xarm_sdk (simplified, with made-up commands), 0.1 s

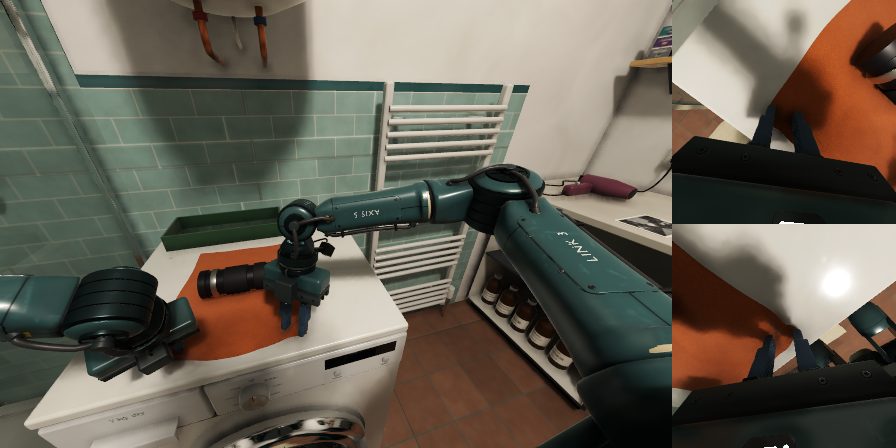R 410 -41 15, -18 16 -97, -65 -76 0, 26. L 425 175 16, 40 18 -90, 40 -92 -1, 25. Base. Camera 114 -28 386, 84 -27 -47, -31 -95 0
right.set_servo_cartesian([409.9, -41.2, 15.0, -179.8, 13.7, -40.4])
right.set_gripper_position(202)
left.set_servo_cartesian([424.9, 174.9, 16.2, -179.6, -25.9, 23.6])
left.set_gripper_position(194)
base.move(0.0, 0.0, 0.0)

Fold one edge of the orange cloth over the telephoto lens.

right.set_servo_cartesian([413.0, -38.0, 11.0, -179.9, 13.8, -40.4])
right.set_gripper_position(156)
left.set_servo_cartesian([426.9, 171.2, 11.2, -179.8, -25.2, 23.6])
left.set_gripper_position(148)
